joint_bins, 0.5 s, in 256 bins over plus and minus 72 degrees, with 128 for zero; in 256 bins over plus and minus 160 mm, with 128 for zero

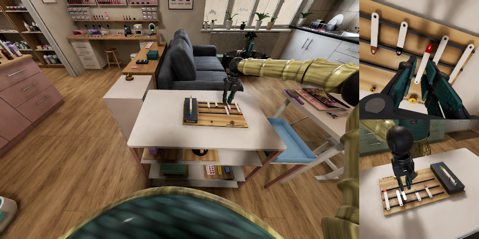R joints 109 25 61 74 -63 -82 -150, 874 -122 84, -13 -2 -99, 20 -98 -1, 20. Torso joints 467. Camera 129 20 578, 69 18 -70, 26 -97 0

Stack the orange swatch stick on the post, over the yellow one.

126 135 125 122 125 128 117 46 129
